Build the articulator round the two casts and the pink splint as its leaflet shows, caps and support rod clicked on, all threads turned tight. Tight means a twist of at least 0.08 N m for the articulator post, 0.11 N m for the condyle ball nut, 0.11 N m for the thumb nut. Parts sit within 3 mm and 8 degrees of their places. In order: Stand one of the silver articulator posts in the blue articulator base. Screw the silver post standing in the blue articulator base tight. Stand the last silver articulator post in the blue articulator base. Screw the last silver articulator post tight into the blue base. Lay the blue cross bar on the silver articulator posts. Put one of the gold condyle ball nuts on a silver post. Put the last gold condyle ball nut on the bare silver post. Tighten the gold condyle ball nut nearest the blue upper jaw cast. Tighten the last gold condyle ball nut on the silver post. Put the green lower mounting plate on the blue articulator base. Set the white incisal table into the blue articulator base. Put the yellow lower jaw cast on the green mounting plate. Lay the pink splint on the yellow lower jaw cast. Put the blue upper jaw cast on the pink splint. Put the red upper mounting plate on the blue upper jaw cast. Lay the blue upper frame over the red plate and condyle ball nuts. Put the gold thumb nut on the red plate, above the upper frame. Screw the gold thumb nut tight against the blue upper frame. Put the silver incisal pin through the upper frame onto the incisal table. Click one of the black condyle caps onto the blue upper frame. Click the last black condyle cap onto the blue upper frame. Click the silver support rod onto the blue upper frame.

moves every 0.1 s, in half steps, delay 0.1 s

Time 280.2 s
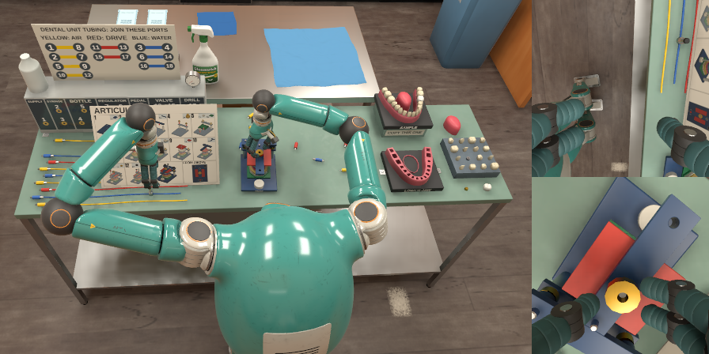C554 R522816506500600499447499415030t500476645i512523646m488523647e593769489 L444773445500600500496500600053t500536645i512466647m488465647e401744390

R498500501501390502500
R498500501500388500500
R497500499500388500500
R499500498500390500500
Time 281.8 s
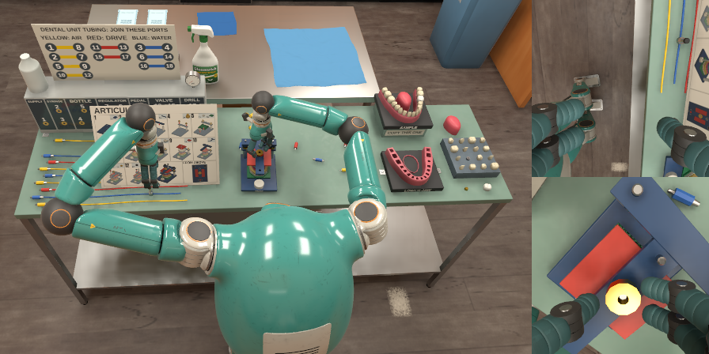C554 R522815505500600500550500587031t500476645i512523646m488524647e593769489 L444773445500600500496500600053t500536645i512466647m488465647e401744390

R502500499500388500500
R503500501498390501500
R503500501498390501500
R501500502500390500500
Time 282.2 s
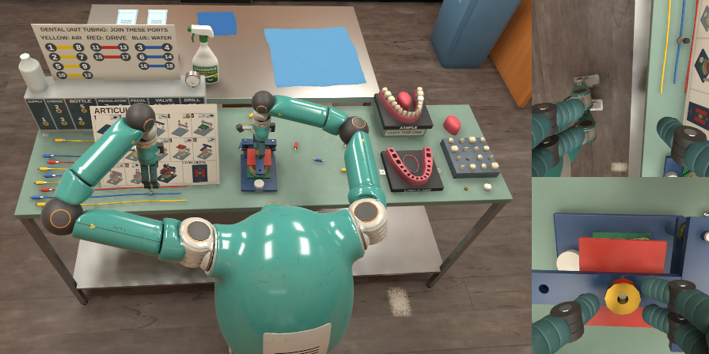C554 R522815505500600499460501592031t500476645i512523646m488524647e594769489 L444773445500600500496500600053t500536645i512466647m488465647e401744390

R501500502501388502500
R501500502501388502500
R501500502500398500500
R500500500500436500500
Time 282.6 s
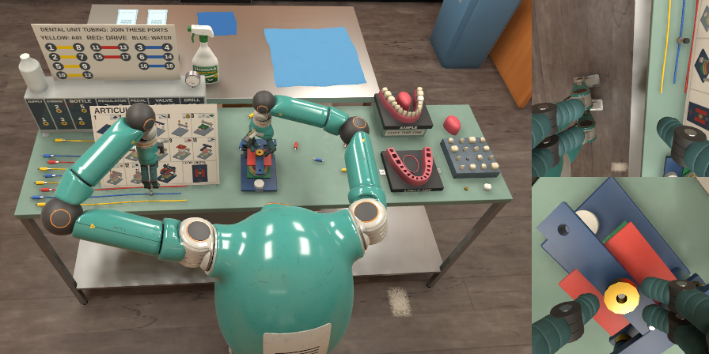C554 R522815506500600500410500545031t500476645i512523646m488524647e594769489 L444773445500600500496500600053t500536645i512466647m488465647e401744390

R500500500500476500500
hold
hold
R502500499t500504500i500497500m500496500
R502500499499502498500i500496500m500495500
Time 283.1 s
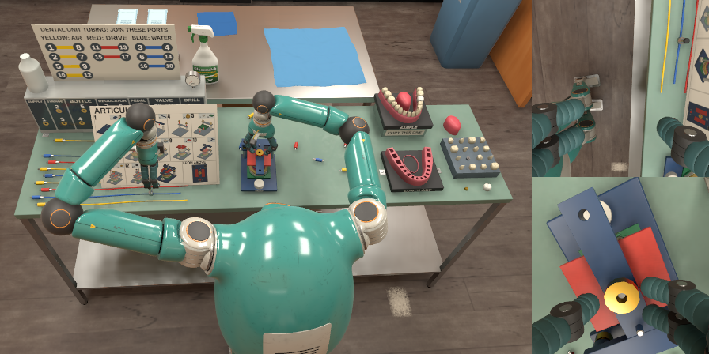C554 R522815506500600500406500535030t500476645i512523646m488523647e594769489 L444773445500600500496500600053t500536645i512466647m488465647e401744390

R502500499t500504500
R500500500500504500500t500504500i500496500m500495500
R500500500500510500500t500504500i500496500m500495500
R500500500500522500500t500504500m500495500
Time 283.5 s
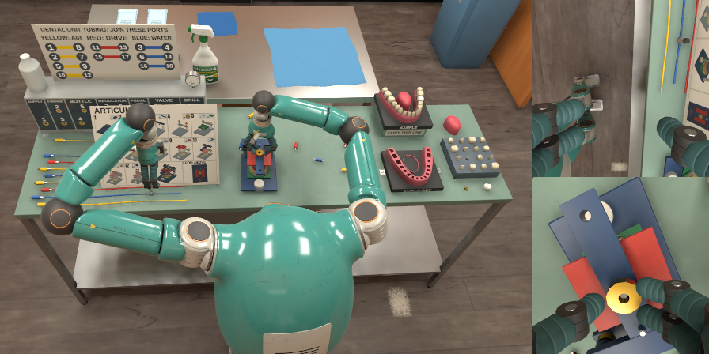C554 R523815506500600499407500537021t500481645i512519646m488518647e594769489 L444773445500600500496500600053t500536645i512466647m488465647e401744390

R499502498500556500500t500501500i500499500m500499500
R499504498500590500500t500504499i500498500m500497499
R499504498500608500500t500505498i500496499m500495498
R499504498500612500500
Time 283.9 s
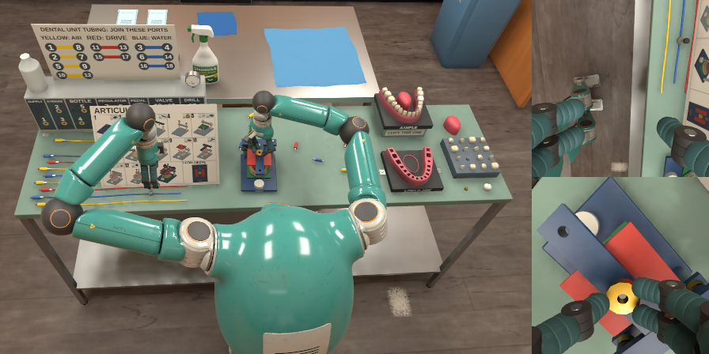C554 R522816505500600499435501576015t500484645i512516646m488516646e594769489 L444773445500600500496500600053t500536645i512466647m488465647e401744390

R499504498501612497500m500496499
R500506500501610497500t500503499m500496499
R500506500500610500500t500504499i500497499m500495499
R500506500500612500500t500505499i500496499e500510500
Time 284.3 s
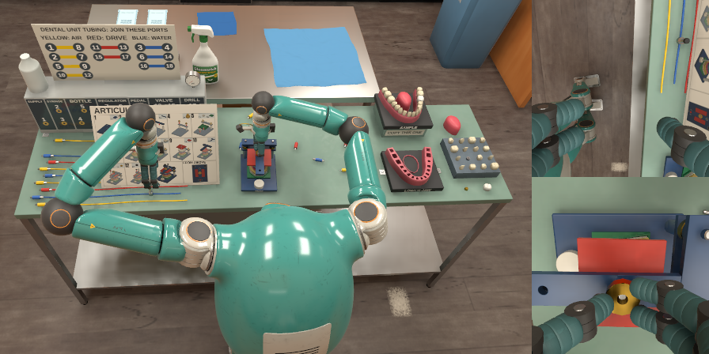C554 R522816505500600500522500598011t500487644i512515646m488514646e594769489 L444773445500600500496500600053t500536645i512466647m488465647e401744390

R500506500500612500500t500505498m500494498
R498506501499610498500t500505498i500495498
R498506501499612498500t500505498i500494498m500493497
R498506501501610497500t500506498
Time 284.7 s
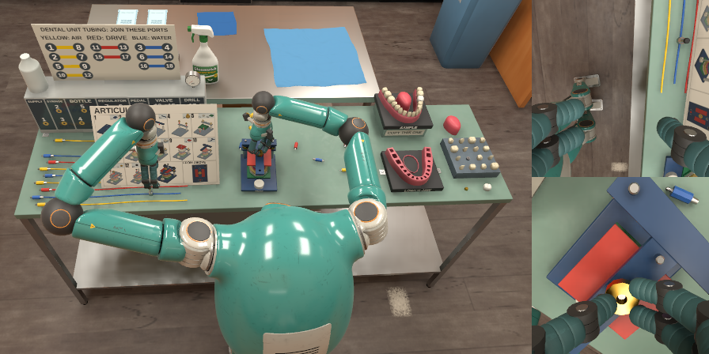C554 R522816506500600499581501559008t500489643i512514646m488514646e593770489 L444773445500600500496500600053t500536645i512466647m488465647e401744390

R500506500502610499500i500493498m500492497
R501506502500610500500
R501506502500610500500
R501506502499612498500i500494498
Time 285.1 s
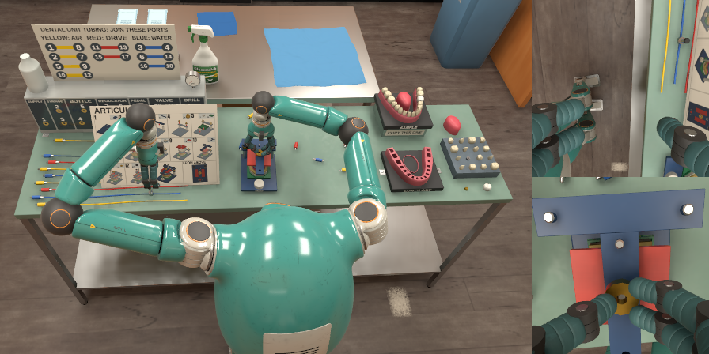C554 R522816506500600499598500481008t500489643i512514646m488514646e593770489 L444773445500600500496500600053t500536645i512466647m488465647e401744390

R501506502499612498500t500505498m500493498
R501506502499612498500i500495498
R501506502501610497500m500494498
R501506502501610497500t500504499
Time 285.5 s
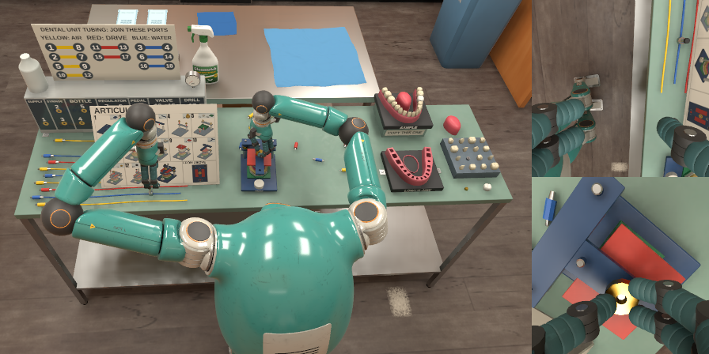C554 R522816506500600500543500410008t500489643i512514646m488514646e593769489 L444773445500600500496500600053t500536645i512466647m488465647e401744390

R503506501500610500500
R503506501500612500500i500496498
R503506501499612498500m500495498
R503506501499610498500t500503499i500496499
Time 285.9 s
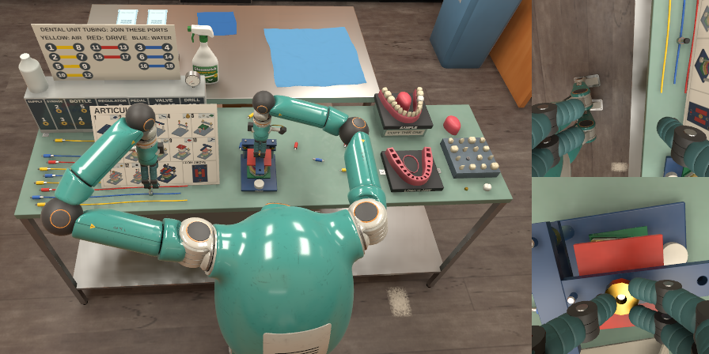C554 R522816506500600500464500407008t500489643i512514646m488514646e594769489 L444773445500600500496500600053t500536645i512466647m488465647e401744390

R504506500499610498500
R503506498499612498500i500496499
R503506498499610498500
R502506499500602500500t500502499m500495498
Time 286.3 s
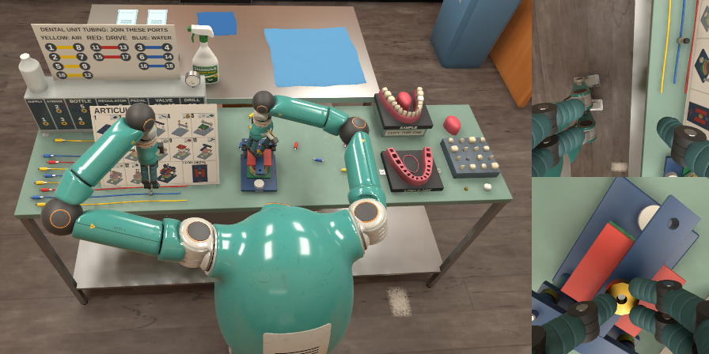C554 R522816506500600499407500463008t500489643i512514646m488514646e594769489 L444773445500600500496500600053t500536645i512466647m488465647e401744390

R502506499500564500500i500497499
R503506501500526500500
Rt500503499
Rt500504499i500496498m500494498
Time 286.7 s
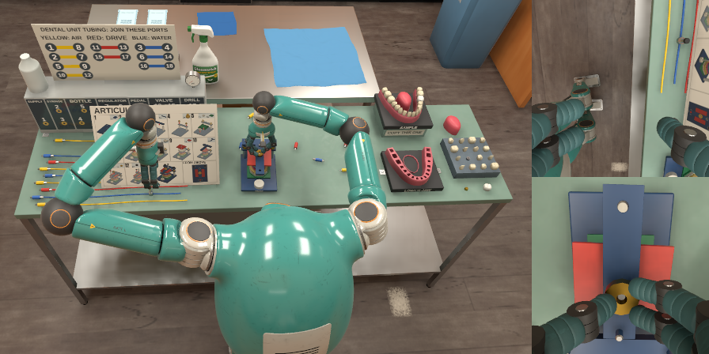C554 R522816506500600500400500492008t500489643i512514646m488514646e594769489 L444773445500600500496500600053t500536645i512466647m488465647e401744390

hold
R501504502499498498500t500501500i500498499m500497499
R501500502499496498500t500494501i500503500m500503500
R501500502500490500500t500489502i500506501m500507500
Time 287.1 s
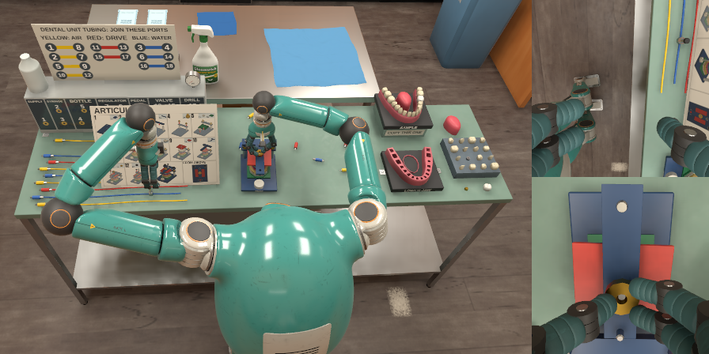C554 R523816506500600499400500491009t500488643i512514646m488514646e594769489 L444773445500600500496500600053t500536645i512466647m488465647e401744390

R501500502500480500500t500488502i500507501m500508500
R500500500498444501500t500491502m500506501
R498498501498408501500t500497501m500502501
R498500501500392500500
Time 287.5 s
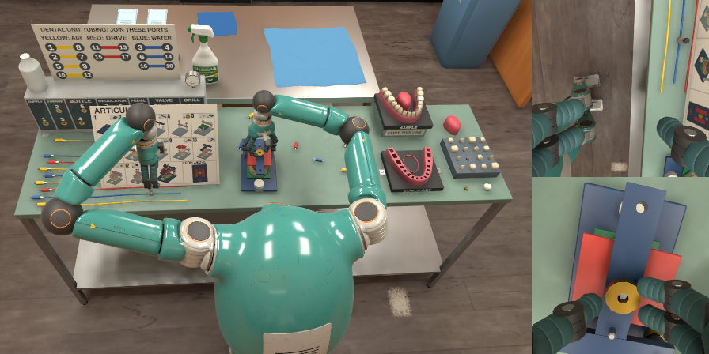C554 R523816506500600499417500444027t500477646i512521646m488521647e594769489 L444773445500600500496500600053t500536645i512466647m488465647e401744390

R498500501501390502500t500501500
R498500501501390502500
R498500501500390500500
R498502501500390500500
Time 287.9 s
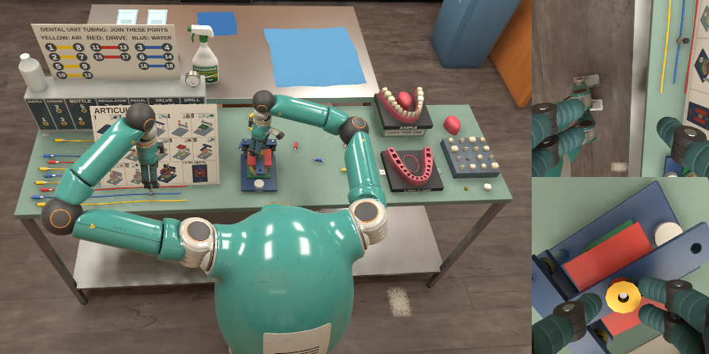C554 R522816506500600500474500403027t500478646i512521646m488521647e593769489 L444773445500600500496500600053t500536645i512466647m488465647e401744390

R498502501498390501500
R498500501498388501500
R499500498500388500500
R499500498500388500500
